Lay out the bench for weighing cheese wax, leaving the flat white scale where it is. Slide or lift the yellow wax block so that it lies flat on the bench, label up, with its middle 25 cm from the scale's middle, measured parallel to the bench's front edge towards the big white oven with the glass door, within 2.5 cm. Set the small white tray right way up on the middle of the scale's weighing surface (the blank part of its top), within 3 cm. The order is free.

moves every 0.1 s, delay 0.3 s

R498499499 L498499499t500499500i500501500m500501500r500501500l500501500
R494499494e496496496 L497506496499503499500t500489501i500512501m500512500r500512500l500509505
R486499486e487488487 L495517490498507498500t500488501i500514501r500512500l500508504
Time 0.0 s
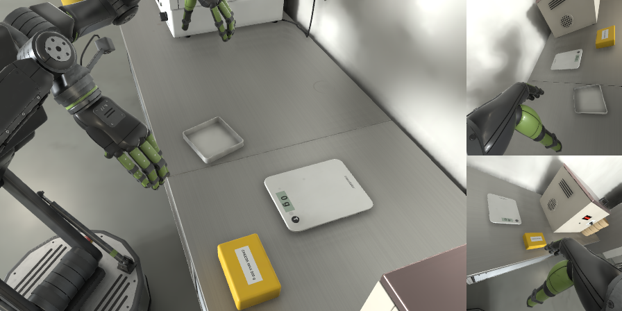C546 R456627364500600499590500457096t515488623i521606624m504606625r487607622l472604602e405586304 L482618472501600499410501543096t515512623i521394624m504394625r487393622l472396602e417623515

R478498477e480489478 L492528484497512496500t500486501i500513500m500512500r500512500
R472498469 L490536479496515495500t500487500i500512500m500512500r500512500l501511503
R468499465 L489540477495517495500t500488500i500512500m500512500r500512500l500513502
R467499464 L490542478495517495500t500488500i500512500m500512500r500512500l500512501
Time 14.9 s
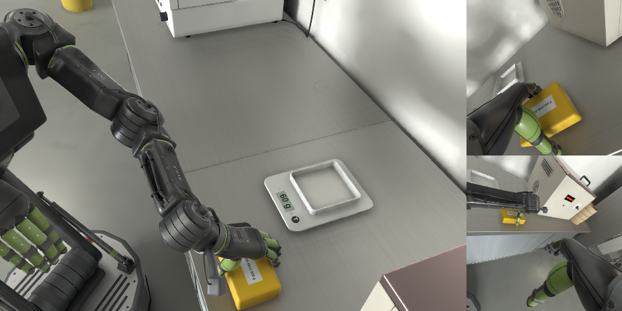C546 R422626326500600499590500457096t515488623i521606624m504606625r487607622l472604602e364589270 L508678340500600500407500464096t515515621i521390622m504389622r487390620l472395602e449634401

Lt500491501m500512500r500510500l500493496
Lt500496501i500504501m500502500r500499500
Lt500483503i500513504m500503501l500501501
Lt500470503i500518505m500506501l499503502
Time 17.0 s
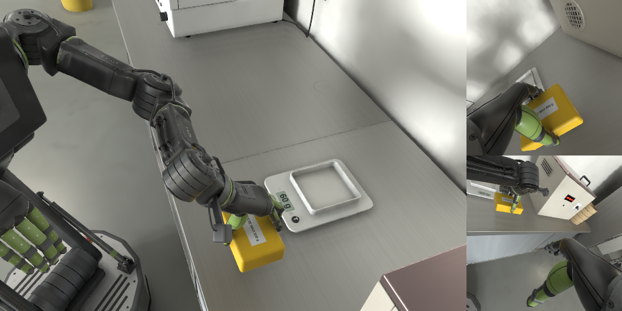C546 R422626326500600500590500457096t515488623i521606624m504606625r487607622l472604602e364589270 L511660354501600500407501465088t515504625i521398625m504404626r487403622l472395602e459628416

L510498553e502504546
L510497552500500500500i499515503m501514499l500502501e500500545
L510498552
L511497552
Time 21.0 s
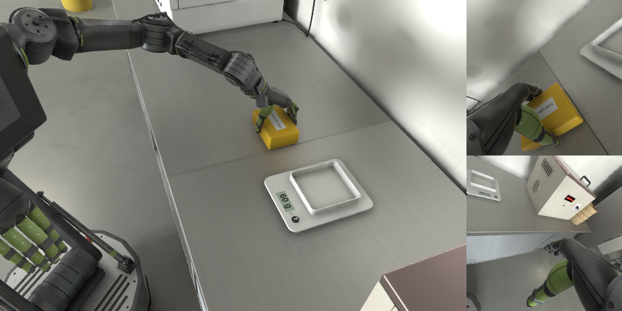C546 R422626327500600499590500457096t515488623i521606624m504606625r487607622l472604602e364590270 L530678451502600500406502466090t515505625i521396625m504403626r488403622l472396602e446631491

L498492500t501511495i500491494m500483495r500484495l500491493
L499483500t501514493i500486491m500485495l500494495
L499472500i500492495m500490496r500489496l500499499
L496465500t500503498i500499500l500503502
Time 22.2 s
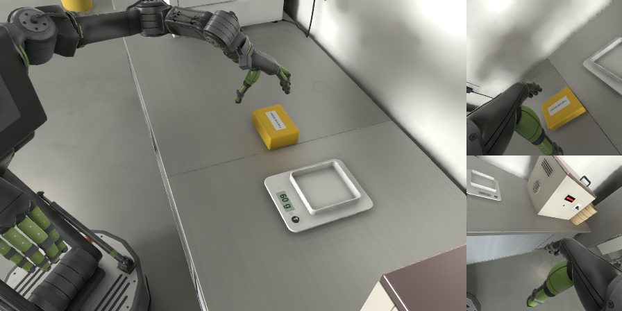C546 R423626327500600499590500457096t515488623i521606624m504606625r487607622l472604602e364590270 L518651450501600500406501466096t515521619i521386619m504385621r487386617l472388597e444623496

hold
hold
hold
hold
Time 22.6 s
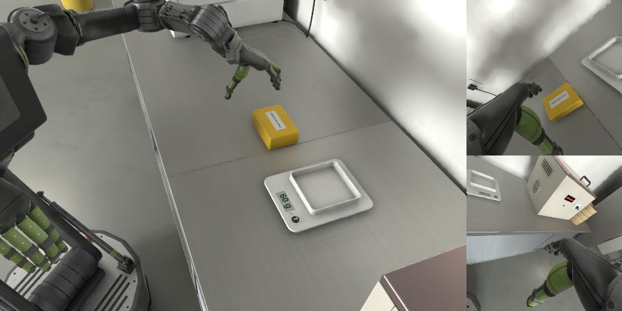C546 R423626327500600499590500457096t515488623i521606624m504606625r487607622l472604602e364590270 L513648450501600500406500466096t515521619i521386619m504385621r487386617l472388597e442621499

hold
hold
hold
hold
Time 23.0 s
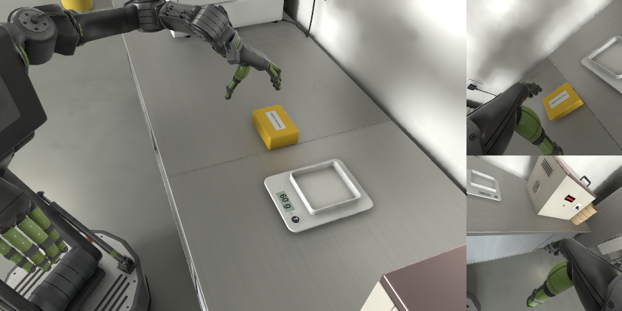C546 R423626327500600499590500457096t515488623i521606624m504606625r487607622l472604602e364590270 L513648450500600500406500466096t515521619i521386619m504385621r487386617l472388597e442621499

hold
hold
hold
hold
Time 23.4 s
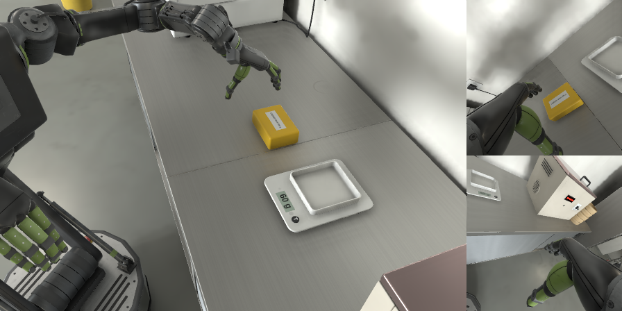C546 R423626327500600499590500457096t515488623i521606624m504606625r487607622l472604602e364590270 L513648450500600500406500466096t515521619i521386619m504385621r487386617l472388597e442621499

done
